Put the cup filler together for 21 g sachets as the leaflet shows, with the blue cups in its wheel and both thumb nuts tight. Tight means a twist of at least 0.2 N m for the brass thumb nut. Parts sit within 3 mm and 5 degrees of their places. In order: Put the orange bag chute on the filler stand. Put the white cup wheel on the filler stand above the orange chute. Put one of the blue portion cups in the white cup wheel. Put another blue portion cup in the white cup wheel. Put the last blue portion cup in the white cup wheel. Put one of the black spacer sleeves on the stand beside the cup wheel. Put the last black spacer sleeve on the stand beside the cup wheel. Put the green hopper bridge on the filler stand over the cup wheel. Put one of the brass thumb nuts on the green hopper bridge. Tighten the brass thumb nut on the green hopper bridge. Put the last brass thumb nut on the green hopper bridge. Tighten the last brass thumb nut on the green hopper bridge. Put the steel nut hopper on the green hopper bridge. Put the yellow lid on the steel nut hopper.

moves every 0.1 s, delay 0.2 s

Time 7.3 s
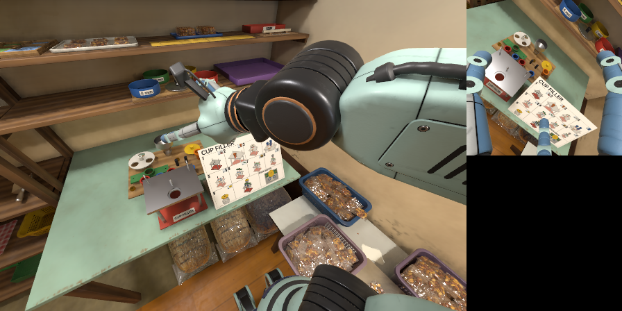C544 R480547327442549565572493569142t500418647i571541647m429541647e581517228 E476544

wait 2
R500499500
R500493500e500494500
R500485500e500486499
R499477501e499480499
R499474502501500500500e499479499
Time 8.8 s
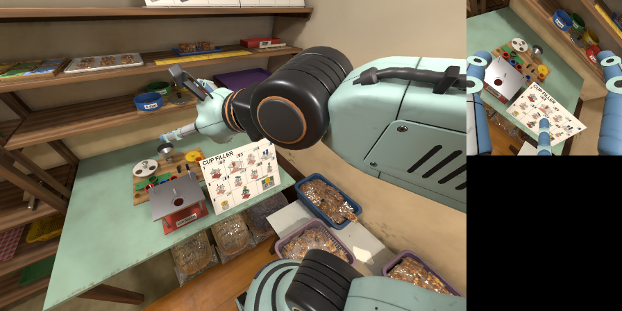C543 R480548328442549565572493569142t500418647i571541647m429541647e581520229 E476544

R503499501
B500501500
B501504500
B503508501
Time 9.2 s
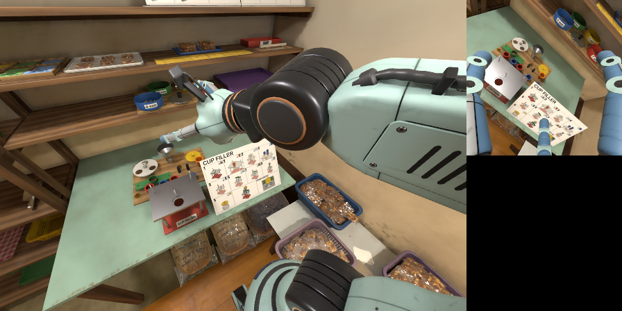C544 R480548328442549565572493569142t500418647i571541647m429541647e580520229 E476544

B504513502
B505517502
B507522502
B508525502
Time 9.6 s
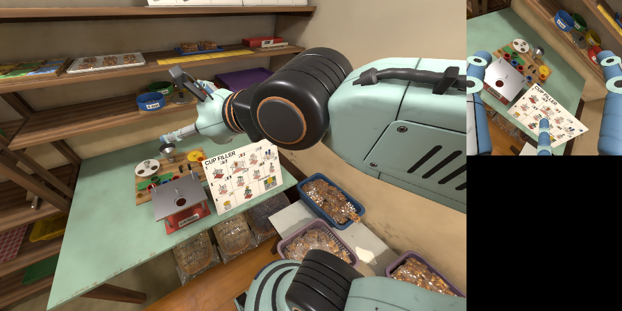C544 R479548328442549565572493569142t500418647i571541647m429541647e579520228 E476544

B509527503
B510530503
B510533503
B511535504
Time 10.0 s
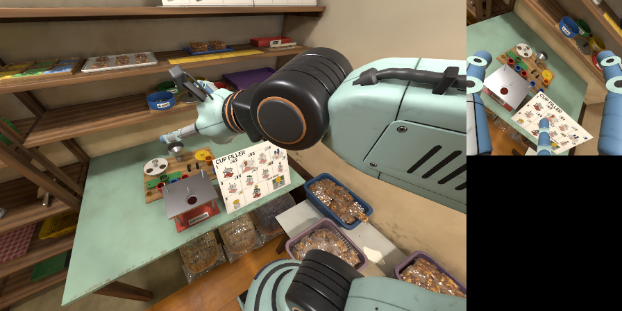C544 R479548328442549565572493569142t500418647i571541647m429541647e579520228 E476544

B511536504
B512537504
B512537504
B512537504
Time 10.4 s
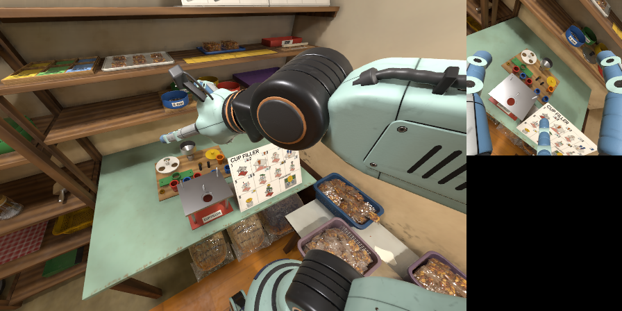C544 R480548328442549565572493569142t500418647i571541647m429541647e580520228 E476544

B512537504
B512537504
B511536504
B511533504
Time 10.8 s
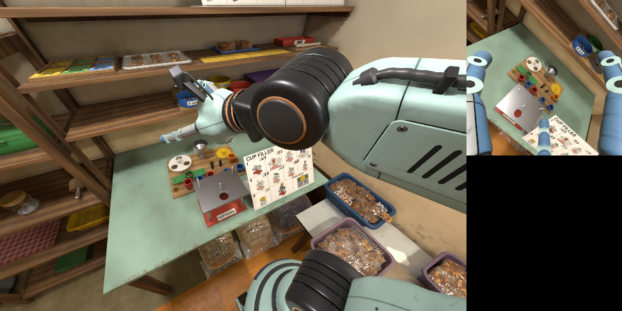C544 R480548328442549565572493569142t500418647i571541647m429541647e580520228 E476544

B510531504
B509528503
B508525502
B507522502
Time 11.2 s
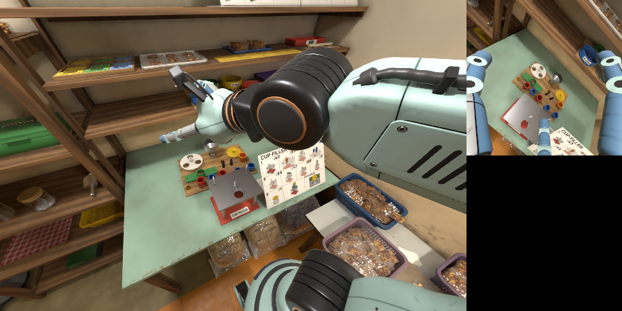C544 R480548328442549565572493569142t500418647i571541647m429541647e580520228 E476544

B506518502
B505514502
B503510501
B502506501
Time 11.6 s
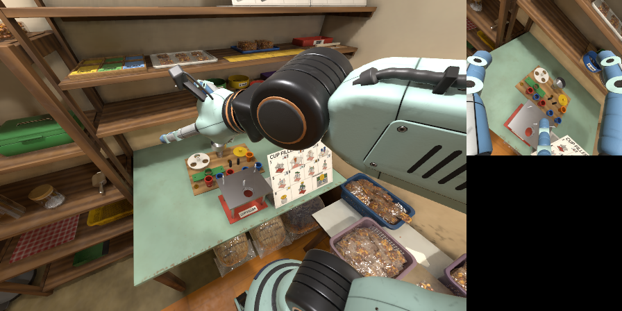C544 R480548328442549565572493569142t500418647i571541647m429541647e580520228 E476544

hold
hold
hold
hold
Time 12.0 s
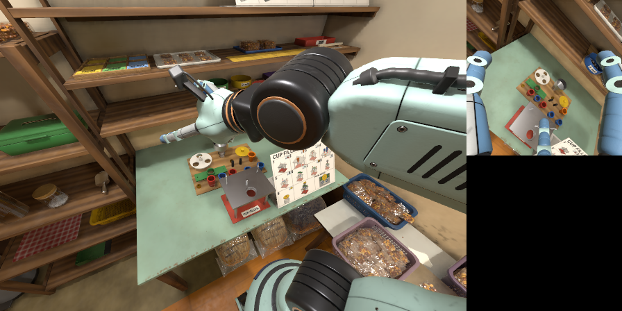C544 R480548328442549565572493569142t500418647i571541647m429541647e580520228 E476544

hold
R500507510497504500500t500502500i498499500m502499500
R501515522493507499500t500512500i490494500m510494500
R502521532490510499500i490494500m510494500
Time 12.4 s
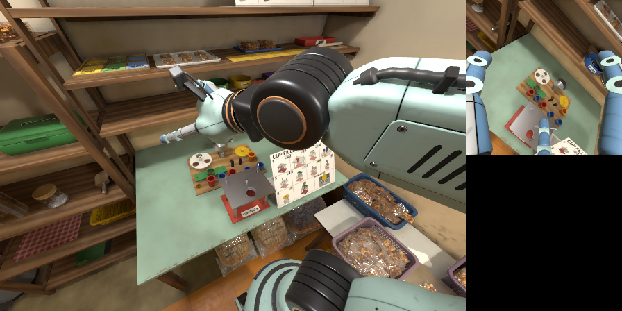C544 R480549330443550565573494568142t500418647i570541647m430541647e578519229 E476544

R503524537488513500500t500510500i491495500m509495500
R504526540488513500500t500507499i491495499m509495499
R506528542488513500500t500506500i491495500m509495500
R507529542488514500500t500505500i491495500m509495500
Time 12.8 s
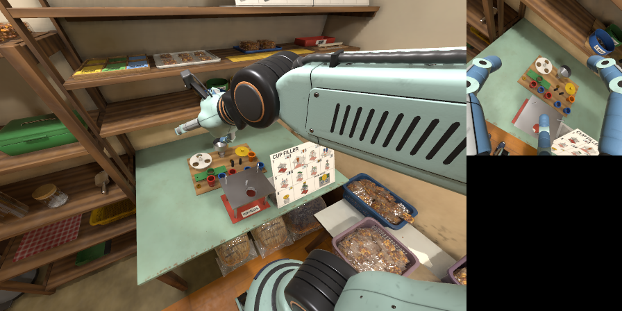C544 R481560345455562564584505555120t500432647i558534647m442534647e563512237 E476544

R508529541489513500500t500506500i490494500m510494500
R509530542489513500500t500507500i490494500m510494500
R510530542489513500500t500508500i490494500m510494500
R511530541490512501500t500508500i491495500m509495500
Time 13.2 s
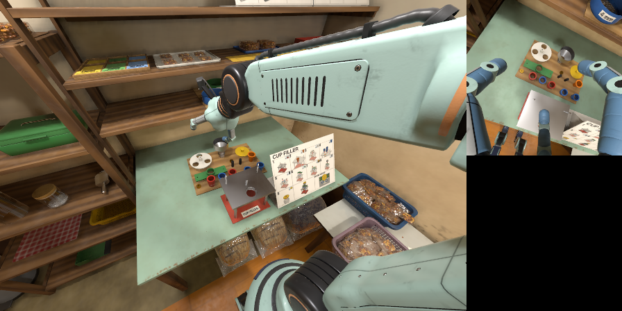C544 R485573363467573559593513536096t500440647i547527647m453527647e548508253 E476544

R512531542491511501500t500508500i496498500m504498500
R513531540492511500500t500508500i497498500m503498500
R514532539491511500500t500508500
R514531537492510500500t500501500i494497499m506497499
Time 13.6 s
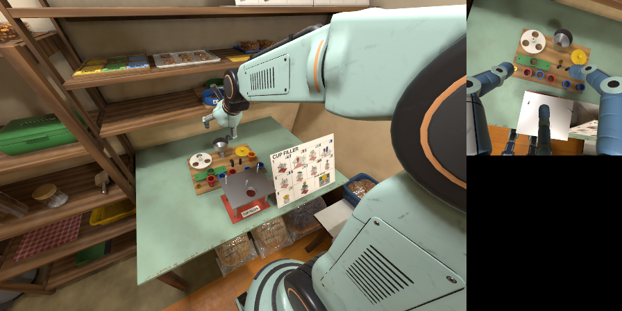C544 R490587382476582552597518516079t500449647i540523647m460523647e538510273 E476544

R514532537492510500500t500509498i484491496m516491496
R515533537492509500500t500504499i496498499m504498499
R516534536493509499500t500503500i504502501m496502501
R517535535493509499500i509505502m491505502
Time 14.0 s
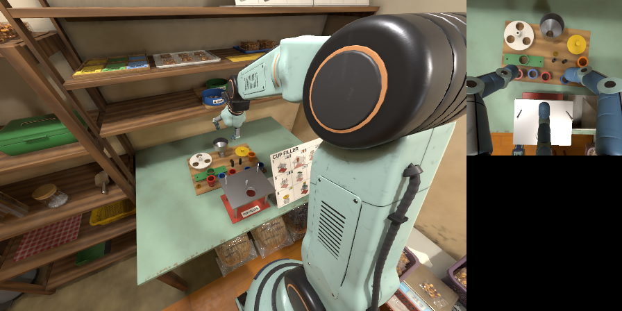C544 R497601398483588544598519499058t500457646i529517645m471517645e533516293 E476544

R517536534492508500500
R518537533492508500500
R519537531493507499500
R520538529493507499500
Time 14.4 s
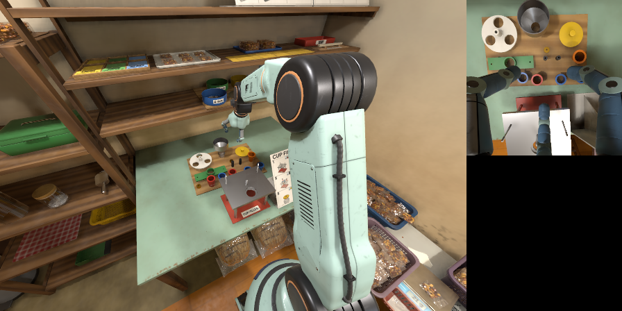C544 R504617412488593534597518485071t500456646i538522647m462522647e531527312 E476544

R520539528493507499500
R521540526492506498500
R522541524492506498500
R521541522492506499500
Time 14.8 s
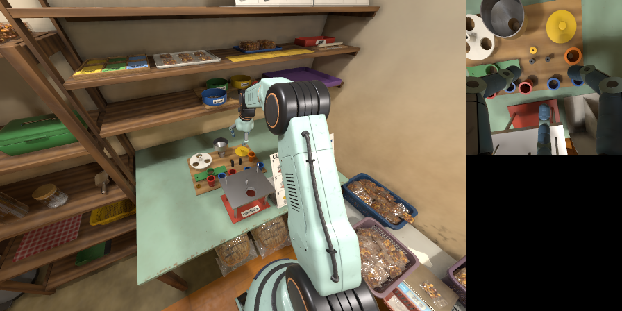C544 R514635425493597523595513473072t500456646i538522647m462522647e532544330 E476544

R522542520492506499500
R523544518493506498500
R523543515493506498500
R519535511495505498500
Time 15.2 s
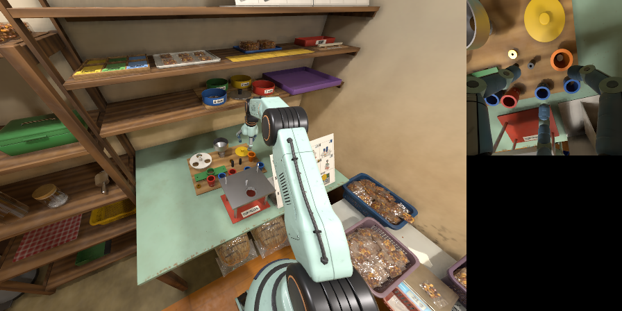C544 R523654433497599511593507463072t500456646i538522647m462522647e535566344 E476544

R515528507496503498500
R508514503
R503505501500501500500
hold
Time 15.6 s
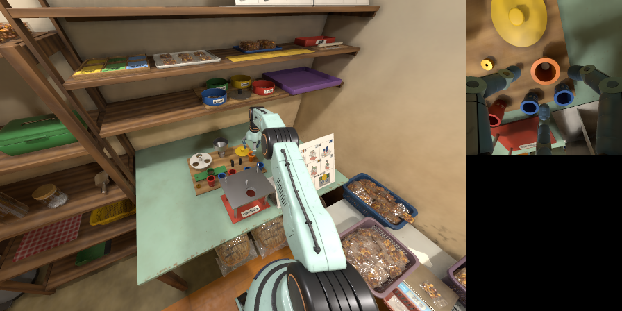C544 R530666436500600504591502458072t500456646i538522647m462522647e537583349 E476544

hold
R499509500
R499518500
R499520501
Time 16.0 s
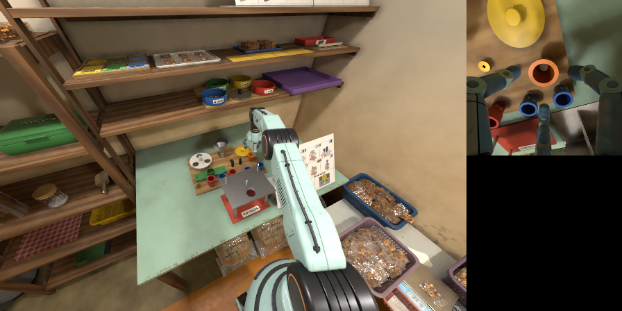C544 R530667436500600504590502457072t500456646i538522647m462522647e537584349 E476544

R499518501
R500514500
R500510500
R500505500
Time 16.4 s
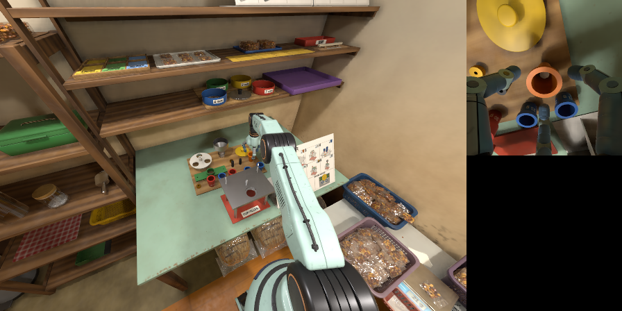C544 R530675436500600504590502457072t500456646i538522647m462522647e537589350 E476544

R500502500
hold
hold
Rt500505500i496498500m504498500
hold
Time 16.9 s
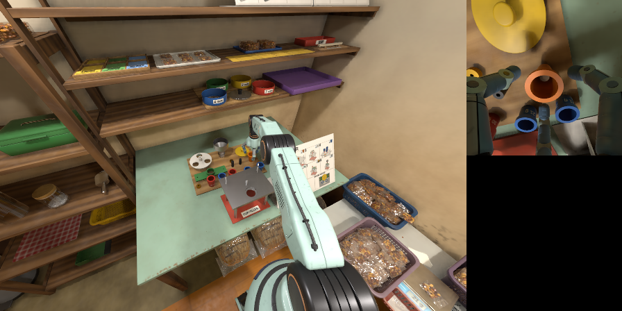C544 R530676436500600504590502457072t500456646i538522647m462522647e537590350 E476544

Rt500505500i496498500m504498500
Rt500505500i496497500m504497500
Rt500505500i496497500m504497500
Rt500505500i496497500m504497500
Rt500505500i495498500m505498500
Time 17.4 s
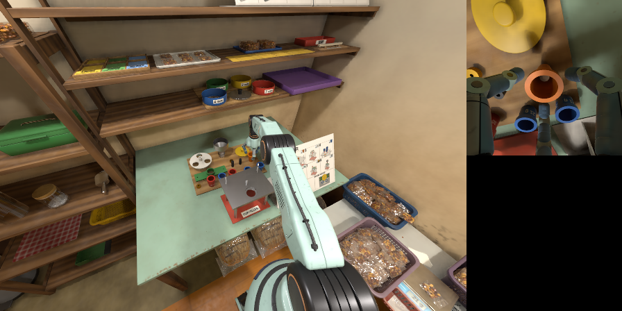C544 R530676436500600504590502457060t500463647i533519647m467519647e537590350 E476544

Rt500505500i495498500m505498500
Rt500505500i495498500m505498500
Rt500502499i497498499m504498499
Rt500507497i490494496m510494496
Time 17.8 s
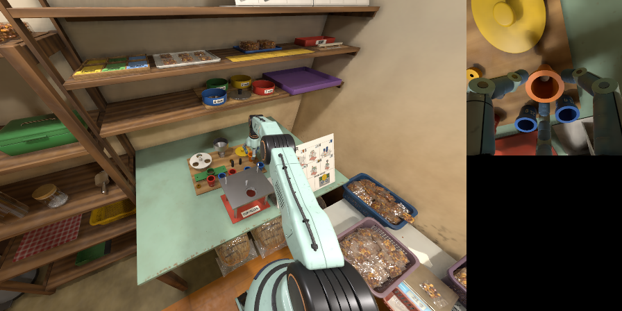C544 R530676437500600505590502457051t500468647i529517647m471517647e537590350 E476544

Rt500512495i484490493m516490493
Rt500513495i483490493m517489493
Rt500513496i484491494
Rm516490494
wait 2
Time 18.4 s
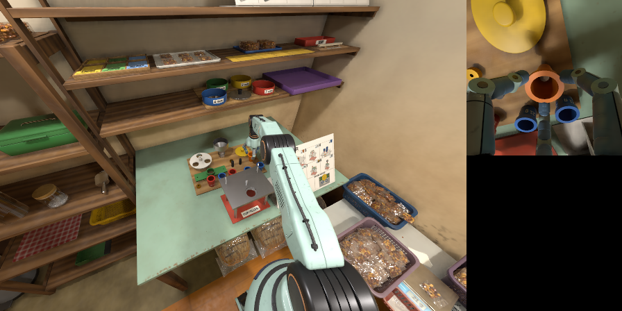C544 R530676436500600504590502457048t500469646i528516646m472516646e537590350 E476544

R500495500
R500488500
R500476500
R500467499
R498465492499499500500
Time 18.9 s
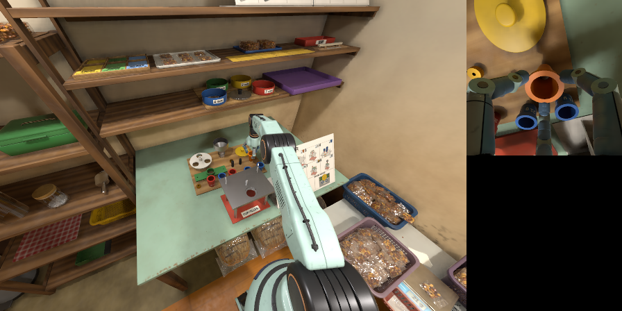C544 R530673436500600505590502457048t500469646i528515646m472517646e537586350 E476544

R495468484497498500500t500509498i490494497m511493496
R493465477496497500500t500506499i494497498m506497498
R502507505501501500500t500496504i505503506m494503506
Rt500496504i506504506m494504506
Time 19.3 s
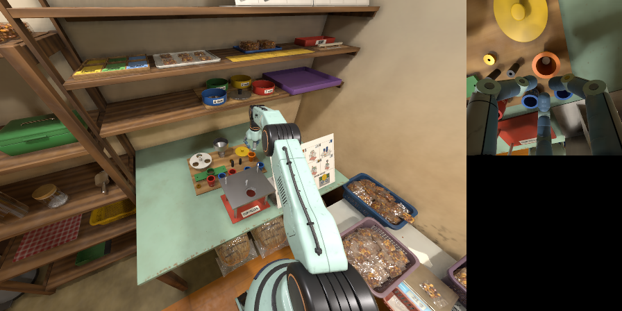C544 R528658432499600502591501459013t500483642i512506641m489506640e536571346 E476544

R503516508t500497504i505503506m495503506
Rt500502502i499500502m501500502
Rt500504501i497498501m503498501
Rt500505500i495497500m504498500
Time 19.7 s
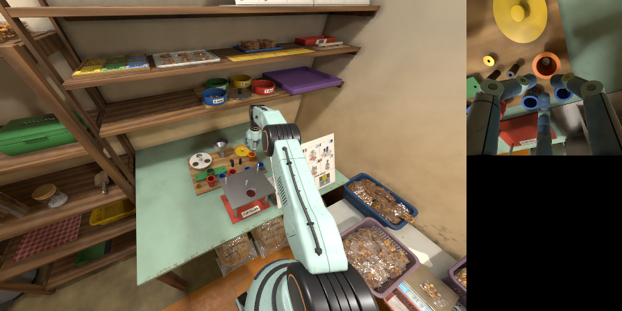C544 R529661434499600504591502458023t500480646i516509646m484509646e537578347 E476544

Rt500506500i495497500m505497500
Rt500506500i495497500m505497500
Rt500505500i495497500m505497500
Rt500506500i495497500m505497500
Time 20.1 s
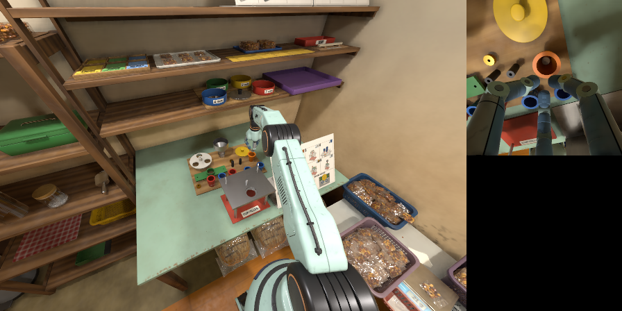C544 R529661434499600504591502458012t500486647i511507647m488507647e537578348 E476544

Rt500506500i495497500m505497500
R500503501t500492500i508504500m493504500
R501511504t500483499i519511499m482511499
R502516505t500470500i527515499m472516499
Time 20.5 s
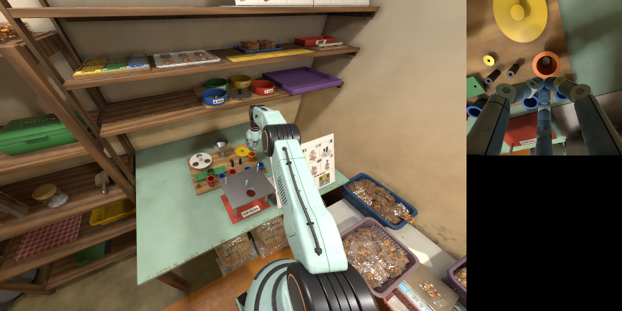C544 R529662434499600504591502458001t500492647i507504648m493504648e537578348 E476544

R502511503t500472500i525515500m475515500
R501503501t500480500i517510500
R500500500
hold
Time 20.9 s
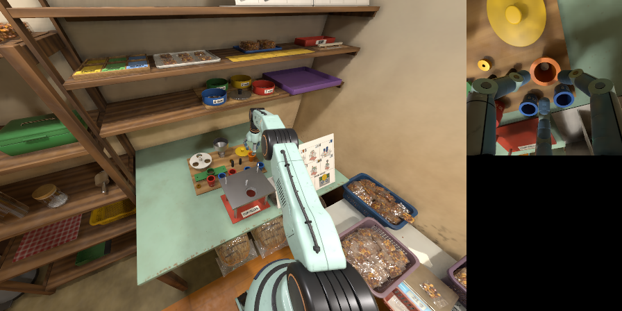C544 R530666436499600504591502458060t500462647i533519647m467519647e537583349 E476544

R500502501
R501509502
R501517502m499500500
R500520501
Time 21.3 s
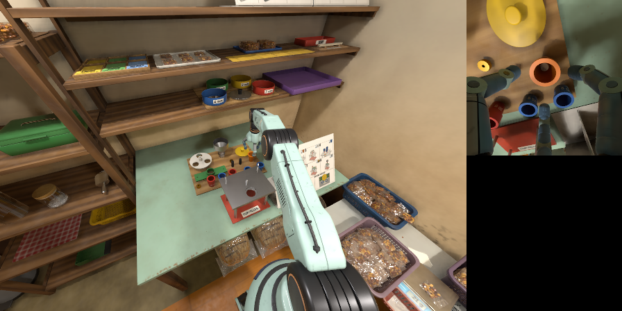C544 R530667436499600504591502458072t500456647i538522647m463522647e537585350 E476544

R500518501
R500513501
R500508500
R500504500
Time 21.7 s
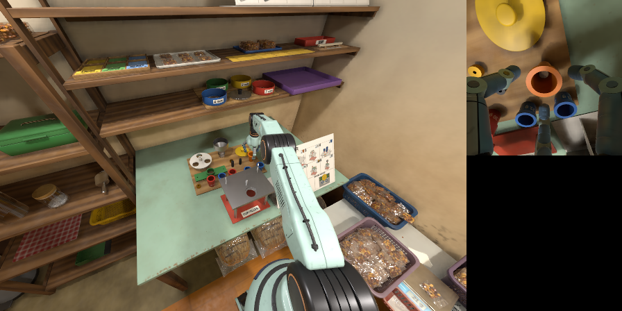C544 R530675437500600504591502458072t500456647i538522647m462522647e537591350 E476544

hold
hold
R500500500t500503500i498499500m502499500
Rt500506500i495497500m505497500
